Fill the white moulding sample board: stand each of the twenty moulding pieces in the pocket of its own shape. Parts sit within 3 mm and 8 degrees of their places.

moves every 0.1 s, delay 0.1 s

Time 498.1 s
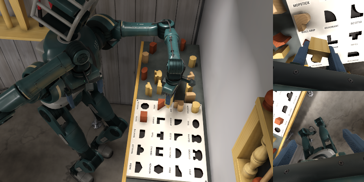C548 R457689416499600500422500437110e397659379 L543744460500600501455501411043e540696534

L485512449500484500500
L487517453499485500500
L489523460499486500500
L492525472500488500500
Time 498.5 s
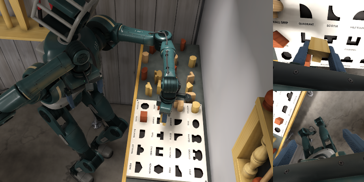C548 R457689415499600500422500437110e397660380 L537749438500600501478501403043e534697513

L496523485500492499500
L499516495499495500500
L500507499499498500500
hold
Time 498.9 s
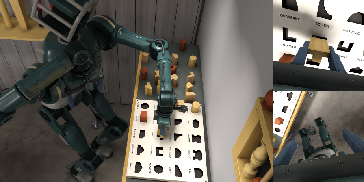C548 R457689416500600500422500437110e397660380 L534758430500600501491501400043e530703504

L500500500
hold
L500501500
L500503500
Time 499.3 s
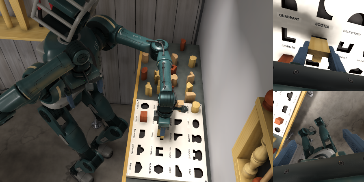C548 R457689416500600500422500437110e397660380 L534758430501600500491500400043e530703505

L500505500
L500505500
L500505500
L500506500
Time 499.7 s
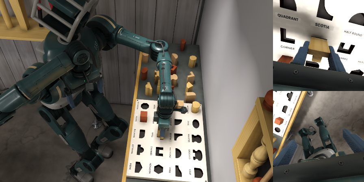C548 R457689416500600500422500437110e397660380 L534760430501600500491501400043e530704504

L500506500
L500506500
L500506500
L500506501
